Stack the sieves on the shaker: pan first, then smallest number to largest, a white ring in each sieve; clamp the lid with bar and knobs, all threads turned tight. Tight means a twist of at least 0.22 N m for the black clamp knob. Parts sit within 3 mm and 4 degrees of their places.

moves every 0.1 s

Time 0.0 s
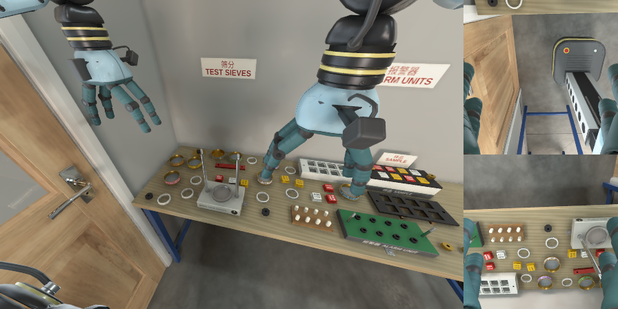C538 R531543295500600500403500525112t519434631i519566631m481566631r481434631e585497241 L439537331500600500597500475112t519566631i519434631m481434631r481566631e401507270

R501500498 L501499498
L500499498
L499499499502502499500
L497500501504504497500e494503495
R500499499 L494500503507507494500e489505490
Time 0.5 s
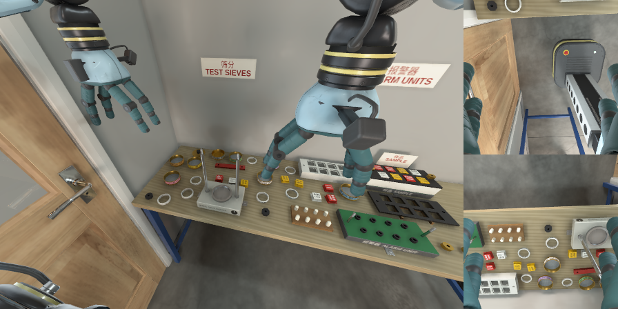C538 R531543295500600500403500525112t519434631i519566631m481566631r481434631e584497241 L439538332502600503596498472112t519566631i519434631m481434631r481566631e400508269

L491501505511511491500e485509486
L489501507514515489500e480514482
L490501510518518488500e477519480
L493501512522522487500e475524480
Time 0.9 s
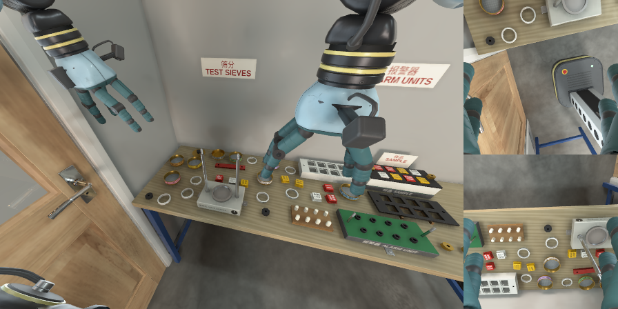C538 R531543295500600500403500525112t519434631i519566631m481566631r481434631e584497241 L435538336518596519588492453112t519566631i519434631m481434631r481566631e393512263

L498500513527525486500e473530480
L504499514531529486500e472537482
L512496515536531487500e474542487
L520495514538533488500e477547495
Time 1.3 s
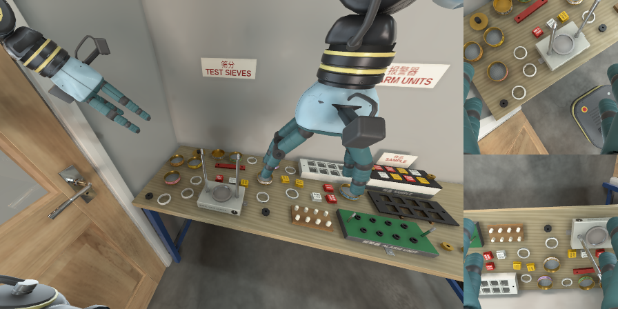C538 R531543295500600500403500525112t519434631i519566631m481566631r481434631e585497241 L438537342545578543565504424112t519566631i519434631m481434631r481566631e384525257

L526496513538533489500e481551505
L530502511533533490500e486554517
L536512510526533492500e493555531
L544523508518534496500e503551545
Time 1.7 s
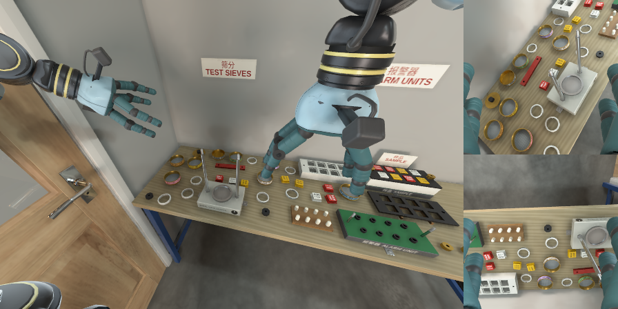C538 R531543295500600500403500525112t519434631i519566631m481566631r481434631e585497242 L449539347572554544532531410112t519566631i519434631m481434631r481566631e378544262

Re499500500 L557532504512537501500e514542556
Re499500501 L568536497509540506500e525529562
Re499500502 L577534488509543512500e534512565
Re499500502 L579532480511544518500e541496562
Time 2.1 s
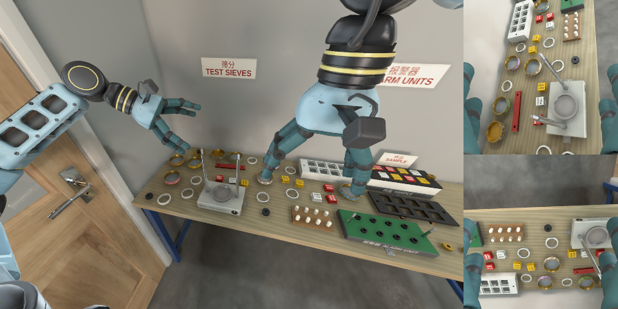C538 R531543295500600500403500525112t519434631i519566631m481566631r481434631e585497241 L474552344581557511482542411112t519566631i519434631m481434631r481566631e386556282

L574529475514543522500e546481556
L564527472516542525500e548469547
L550526474516539527500e549459537
L535524478517535529500e547455526
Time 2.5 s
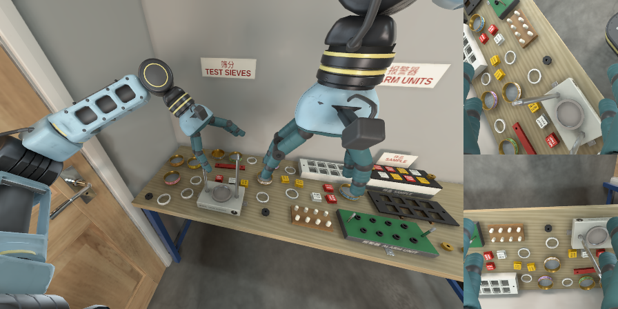C538 R531543295500600500403500525112t519434631i519566631m481566631r481434631e584497241 L495562335558580486429542443112t519566631i519434631m481434631r481566631e402547300

L522520485517530530500e544452516
L510516491516525529500e541453508
L501511497514520527500e536456501
L494506501512515525500e531462497
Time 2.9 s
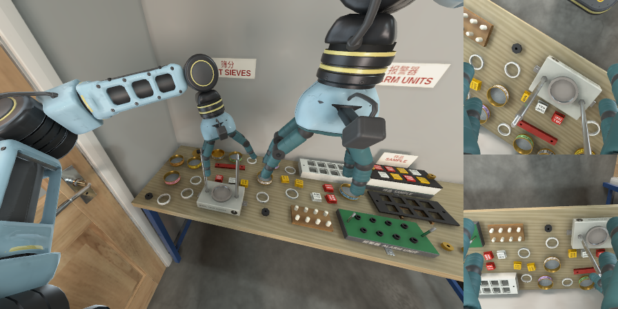C538 R531543295500600500403500525112t519434631i519566631m481566631r481434631e584497241 L497569333523597490405520476112t519566631i519434631m481434631r481566631e416530304

L491502503511512521500e526467494
L491500504509508517500e520475494
L492498503506506513500e515482495
L495498502504503508500e510490497
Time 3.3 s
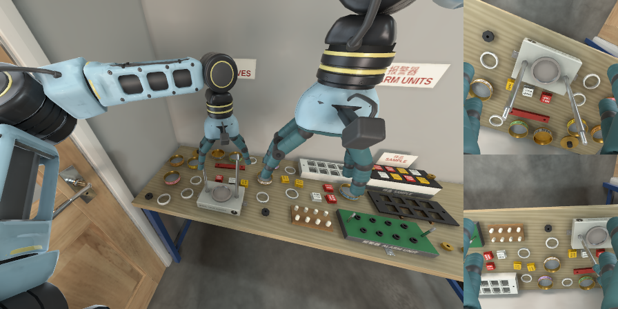C538 R531543295500600500403500525112t519434631i519566631m481566631r481434631e584497241 L494569335502600499401502487112t519566631i519434631m481434631r481566631e424520302

Le505495499
hold
hold
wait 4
L500499497
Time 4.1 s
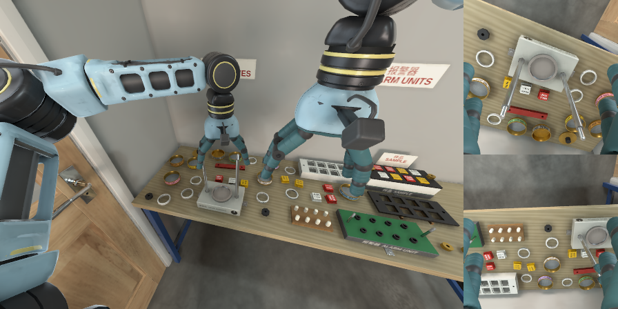C538 R531543295500600500403500525112t519434631i519566631m481566631r481434631e584497241 L494569335500600500401500487112t519566631i519434631m481434631r481566631e425519302

hold
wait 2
L500499499
hold
R499501499500498502500
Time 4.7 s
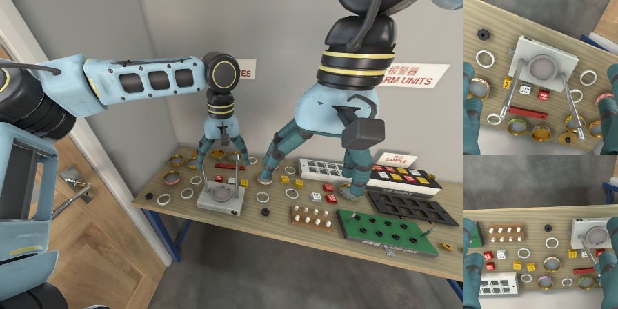C538 R531543295500600500403500525112t519434631i519566631m481566631r481434631e584497241 L493569335500600500401500487112t519566631i519434631m481434631r481566631e425519302

R496502498500494506500e505503500
R493503498500490510500e508505499
R490504498500485514500e512506499
R486504498501481519500e515508500
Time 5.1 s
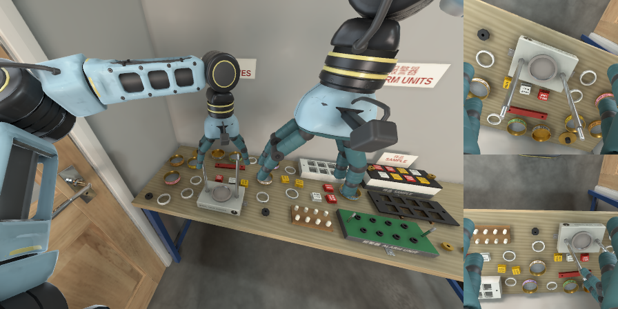C538 R528544295490599499402490515112t519434631i519566631m481566631r481434631e587498241 L494568335500600500401500487112t519566631i519434631m481434631r481566631e425519302

R483502498503478524500e519510499
R480500499506476528500e523512497
R479496500510475531500e526515496
R479491502515475535500e528518496
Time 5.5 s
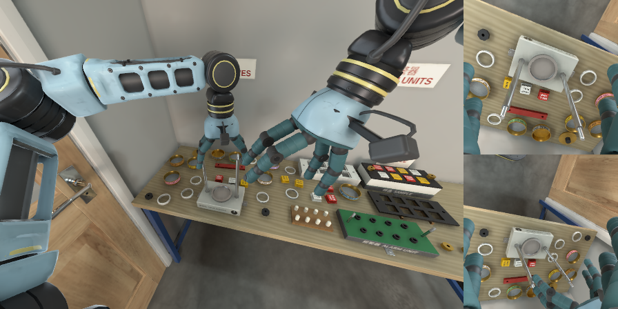C538 R521544295459591498410459485112t519434631i519566631m481566631r481434631e594502240 L494569335500600500401500487112t519566631i519434631m481434631r481566631e425519302

R480485504520477538500e530521494
R483479508525480540500e531524492
R489474513531486540500e532527490
R497471519536493539500e532530488
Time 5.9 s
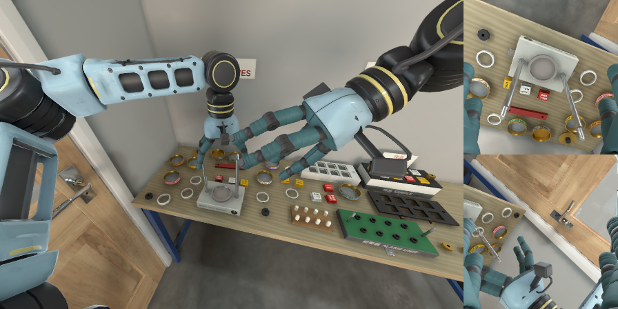C538 R513537298422562504445434449112t519434631i519566631m481566631r481434631e605510237 L493568335500600500401500487112t519566631i519434631m481434631r481566631e424519302

R508470526539502536500e532533486
R521472531541511531500e531535484
R534478536541520525500e529538481
R547488538538528517500e527539478
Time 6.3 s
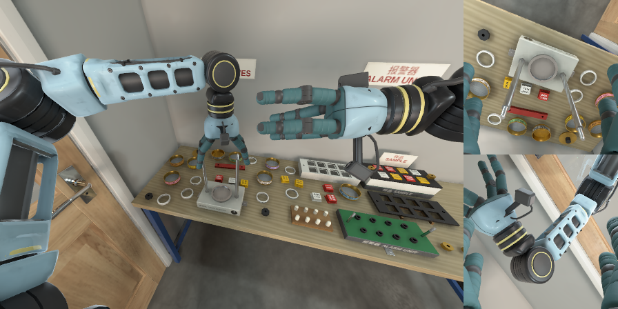C538 R518526310407518532464449422112t519434631i519566631m481566631r481434631e616522231 L493569335500600500401500487112t519566631i519434631m481434631r481566631e424519302

R557501538533535508500e524541476
R568517537526541499500e521543474
R583533536515547491500e517544471
R604545535500553489500e513544469
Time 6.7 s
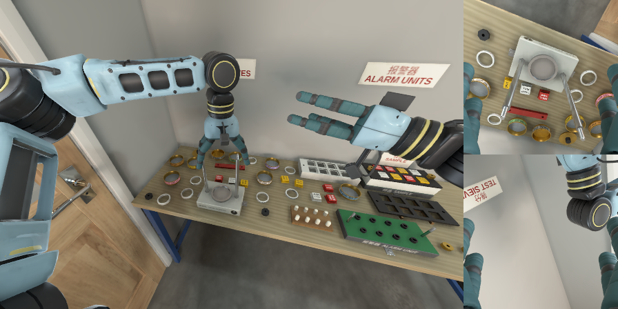C538 R542529325432496573430474433112t519434631i519566631m481566631r481434631e624537222 L493569335500600500401500487112t519566631i519434631m481434631r481566631e424519302

R626550529483557494500e509540468
R641550516471559505500e505533471
R645551495465559515500e501526474
R637555470462556520500
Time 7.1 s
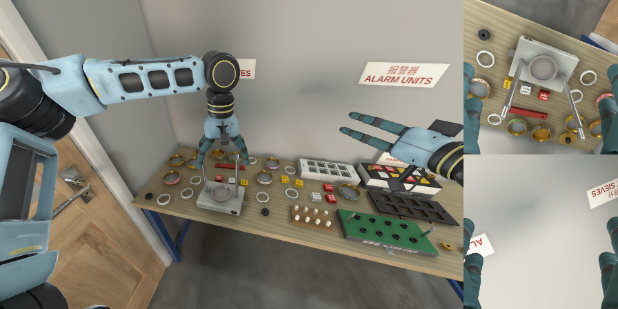C538 R591548333494522597407464502112t519434631i519566631m481566631r481434631e626550211 L493568335500600500401500487112t519566631i519434631m481434631r481566631e424519302

R621558447461552522500
R599558428461547523500
R577555416462542523500e495512478 Le501500501
R556549410463536523500e495507479
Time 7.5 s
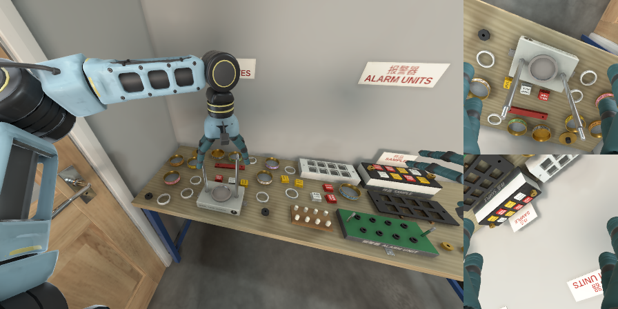C538 R630570310531566568439459568112t519434631i519566631m481566631r481434631e624558201 L493568335500600500401500487112t519566631i519434631m481434631r481566631e424519302

R538541411463530522500
R524532419464524523500
R512523436467518523500
R504515461473511521500
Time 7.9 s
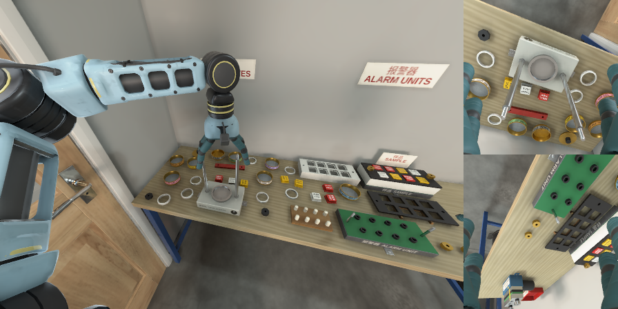C538 R641584280522594524473482595112t519434631i519566631m481566631r481434631e623559196 L493569335500600500401500487112t519566631i519434631m481434631r481566631e424519302

R498508484480505518500
R496505498486502514500
R495503503490500511500
R496501503494500507500
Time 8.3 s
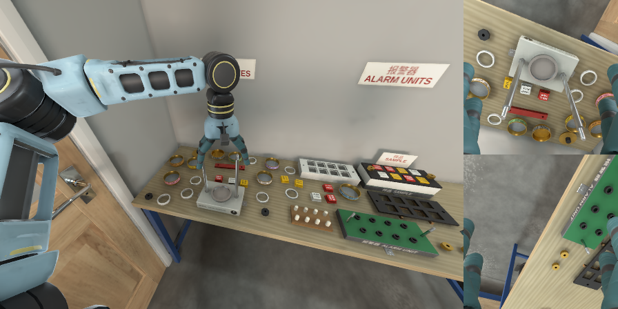C538 R640587276504600503479498598112t519434631i519566631m481566631r481434631e625555203 L493569335500600500401500487112t519566631i519434631m481434631r481566631e424519302

R497500501496500504500
hold
R498499500
hold
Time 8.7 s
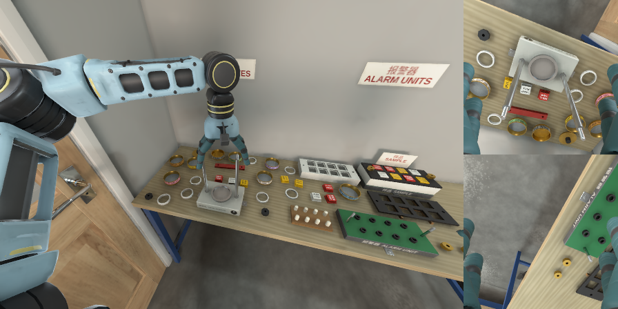C538 R640587277500600500479500598112t519434631i519566631m481566631r481434631e625554205 L493569335500600500401500487112t519566631i519434631m481434631r481566631e424519302

hold
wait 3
R498499498
hold
hold
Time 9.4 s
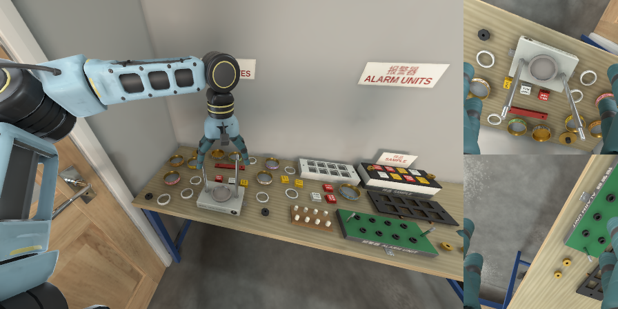C538 R639587277500600500479500598112t519434631i519566631m481566631r481434631e625555205 L493569335500600500401500487112t519566631i519434631m481434631r481566631e424519302

R498498499
hold
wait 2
B502500501
B509500503
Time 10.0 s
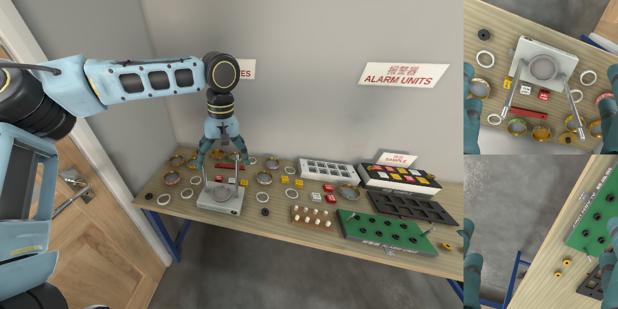C538 R639587277500600500479500598112t519434631i519566631m481566631r481434631e625555205 L493569335500600500401500487112t519566631i519434631m481434631r481566631e424519302

B518501506
B527501509
B535502512
B543502515
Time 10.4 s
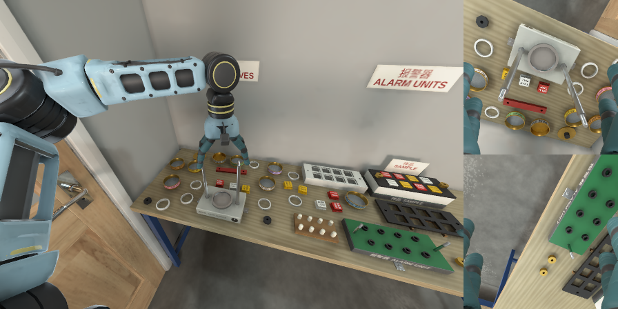C538 R639587277500600500479500598112t519434631i519566631m481566631r481434631e625554206 L493569335500600500401500487112t519566631i519434631m481434631r481566631e424519303

B549502516
B552503518
B554503519
B555503519
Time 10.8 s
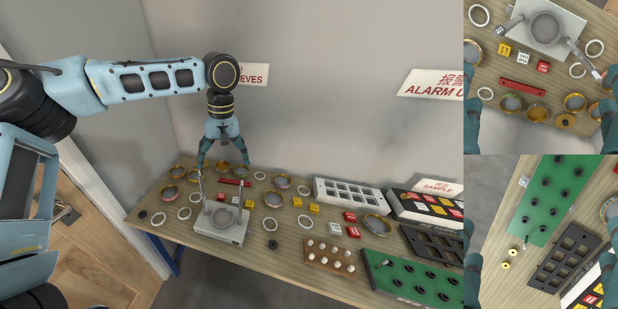C538 R639587277500600500479500598112t519434631i519566631m481566631r481434631e625554205 L493569335500600500401500487112t519566631i519434631m481434631r481566631e424519302

B555503518
B552503517
B547502516
B541502515
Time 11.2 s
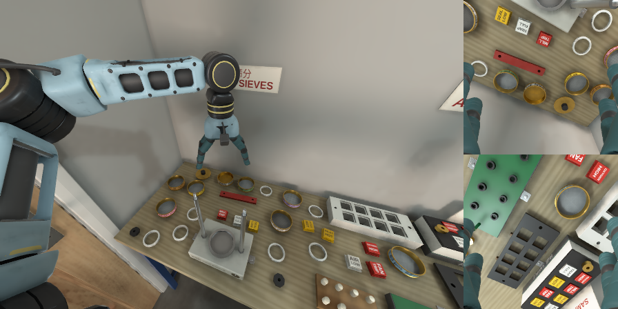C538 R639587276500600499479501598112t519434631i519566631m481566631r481434631e625554204 L493569334500600500401500487112t519566631i519434631m481434631r481566631e424519301

B535502512
B527501509
B517500506
B508500503
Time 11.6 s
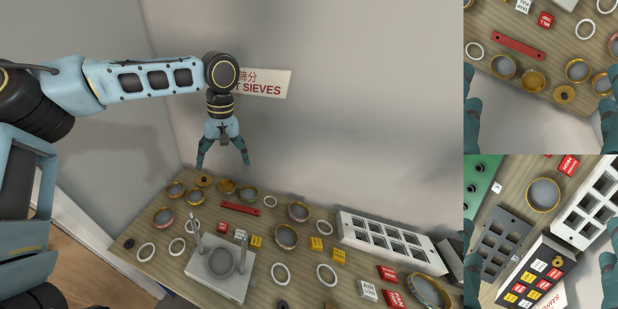C538 R639587276500600499479501598112t519434631i519566631m481566631r481434631e625554203 L493569334500600500401500487112t519566631i519434631m481434631r481566631e424519300

hold
hold
hold
hold
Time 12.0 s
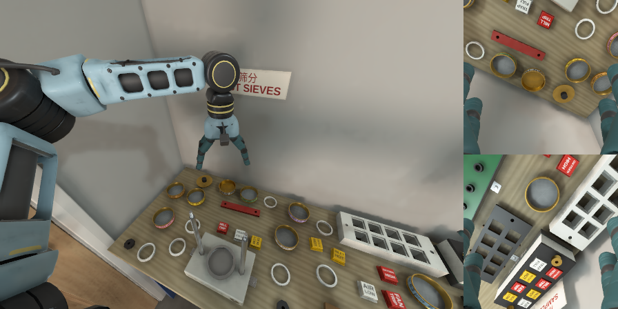C538 R639587277500600500479500598112t519434631i519566631m481566631r481434631e625555205 L493568335500600500401500487112t519566631i519434631m481434631r481566631e424519302

hold
hold
hold
hold
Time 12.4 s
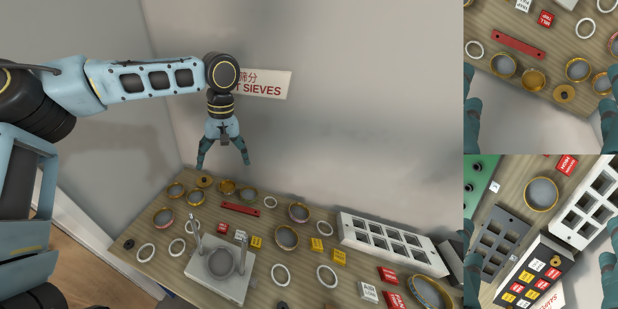C538 R639587277500600500479500598112t519434631i519566631m481566631r481434631e625554205 L493569335500600500401500487112t519566631i519434631m481434631r481566631e424519302

R487495506500501500500 L499510507500502500500t500490500i500510500m500510500r500490500
R475491515500503500500 L499522516500504500500t500488500i500512500m500512500r500488500
R462486524500505500500 L499535526500507500500t500489500i500511500m500511500r500489500
R454483528500507500500 L498542531500509500500t500499500i500502500m500502500r500498500
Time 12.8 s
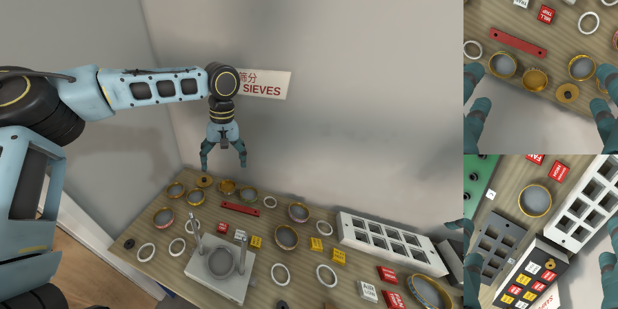C538 R632585281500600500482500598112t519434631i519566631m481566631r481434631e626553209 L493575340500600500400500492094t519555631i519444631m481444631r481556631e425523305

R449481530500508500500 L499547533500511500500t500495501i500508501m500508501r500492501e512521514
R446480531500509500500 L499549535501513499500t500499500i500502500m500502500r500498500e514523514
R445479532501509501500 L500550536501514499500t500493500i500509501m500509501r500491501e517525514
R444479533501509501500 L499551537501514499500t500491500i500514501m500514501r500486501
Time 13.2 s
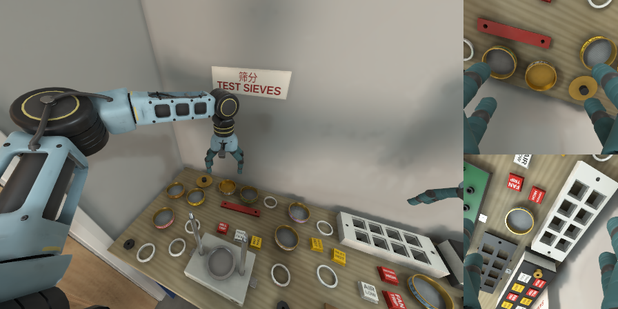C538 R614578292501600499492501600112t519434631i519566631m481566631r481434631e626546221 L494592352500600499400500507086t519552632i519449632m481449632r481551632e430531310

R445479533501509501500e489475544 L499551537501514500500t500499500i500501500m500501500r500499500
R446480533500509500500 L499551537501514500500t500503500i500496499m500496499r500504499
R450481530500508500500 L499551536501513500500t500505499
R455483526501507501500 L499551533501512500500
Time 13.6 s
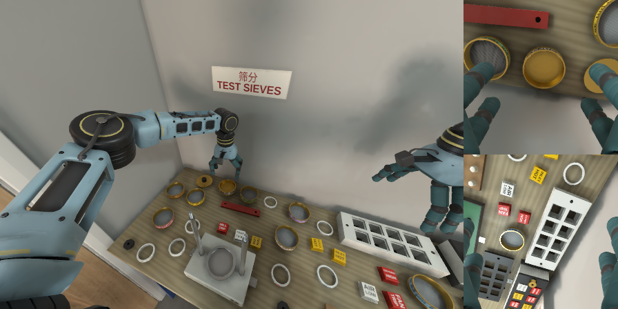C538 R596571304501600499503501600112t519434631i519566631m481566631r481434631e621538236 L494611365500600499403500524084t519551632i519451632m481451632r481549632e439542314

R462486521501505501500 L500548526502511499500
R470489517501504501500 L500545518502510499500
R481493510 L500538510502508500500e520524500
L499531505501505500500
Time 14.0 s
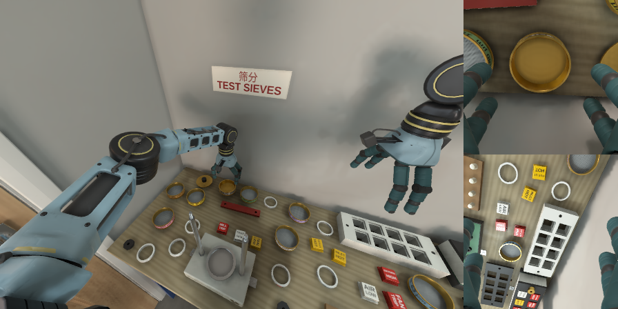C538 R584567311500600499509501600112t519434631i519566631m481566631r481434631e616534245 L494628373500600499406500535086t519552631i519449631m481449631r481551631e447554315

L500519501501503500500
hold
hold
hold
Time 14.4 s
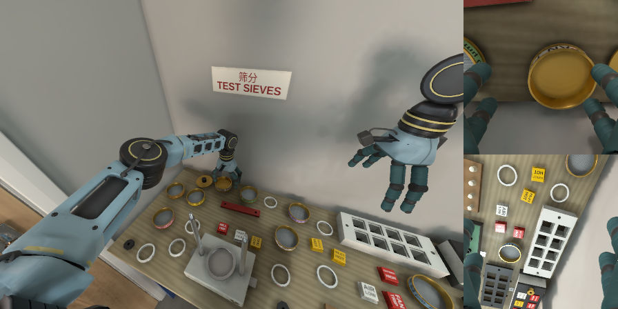C538 R584567311500600500509500600112t519434631i519566631m481566631r481434631e616534246 L494633374500600500407500538086t519552631i519449631m481449631r481551631e449557315

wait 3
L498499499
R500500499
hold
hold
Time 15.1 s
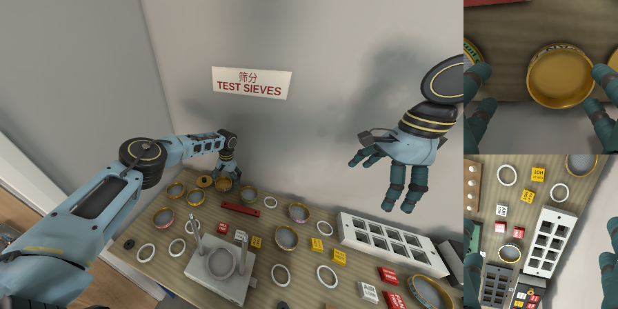C538 R584567311500600500509500600112t519434631i519566631m481566631r481434631e616534246 L494633374500600500407500538086t519552631i519449631m481449631r481551631e449557315

hold
L494498503
L489497508
L487497511
R499499499 L488497510
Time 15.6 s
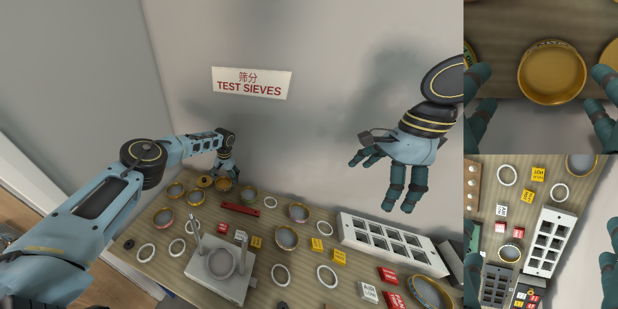C538 R584567311500600500509500600112t519434631i519566631m481566631r481434631e616534246 L491632377500600500407500538086t519552631i519449631m481449631r481551631e449558315

L492498506
hold
L498499498
hold
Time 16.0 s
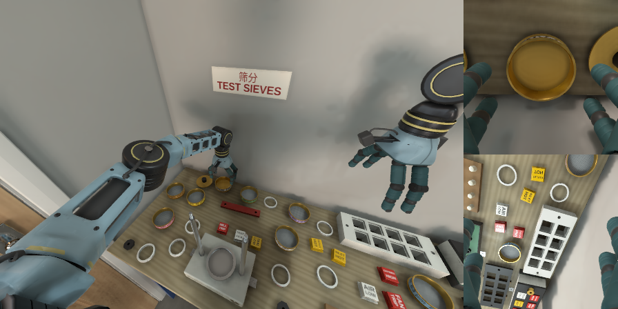C538 R584567311500600500509500600112t519434631i519566631m481566631r481434631e616534245 L489632379500600500407500538086t519552631i519449631m481449631r481551631e450558315

hold
hold
L499509500
L499519500
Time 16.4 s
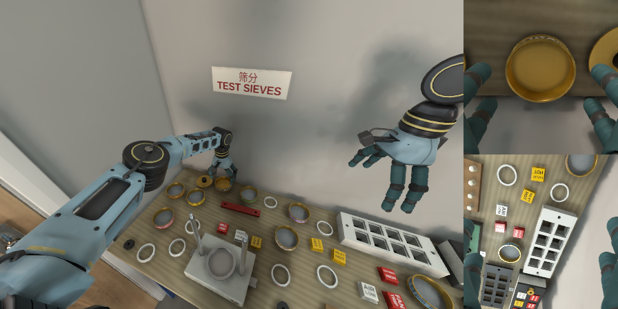C538 R584567311500600500509500600112t519434631i519566631m481566631r481434631e616534246 L489634379500600500407500538086t519552631i519449631m481449631r481551631e450559315

L499524499
L499522499
L499517498
L499514498
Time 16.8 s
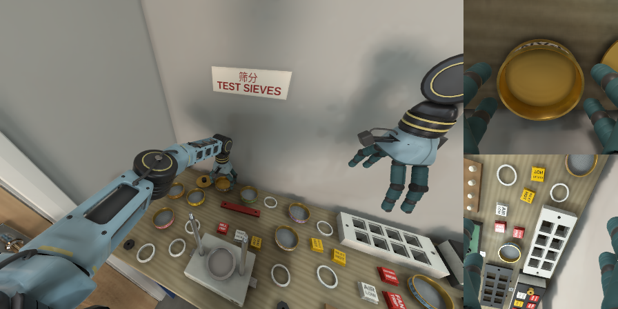C538 R584567311500600500509500600112t519434631i519566631m481566631r481434631e616534245 L489641379500600500407500538086t519552631i519449631m481449631r481551631e453565314

L499508498501500500500
hold
hold
hold
Lt500493501i500505500m500505500r500495500
